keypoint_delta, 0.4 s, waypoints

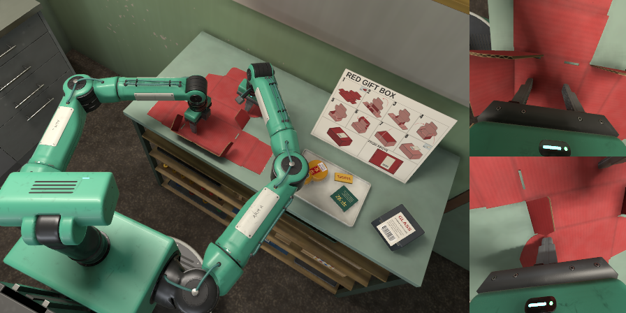R 105 1023 757, -11 99 6, -86 -12 50, 0. L -85 1046 689, 0 100 0, 50 0 86, 62. Base. Camera 1060, 5 88 46, 100 -5 0

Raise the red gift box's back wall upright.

R513495483510500496502500501 L501512500497500495501500503 B500500500
